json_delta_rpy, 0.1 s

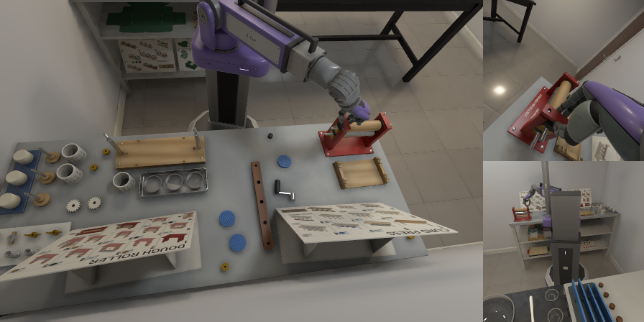R 340 527 1041, -2 3 -100, -27 96 3, 15, tips 14 31 122, 23 61 123, 6 61 122, -8 28 64, -17 31 57. Base. Camera 905 173 1705, -44 -1 -90, -16 99 7

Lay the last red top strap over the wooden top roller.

{"arm": {"grip": 0.01}}
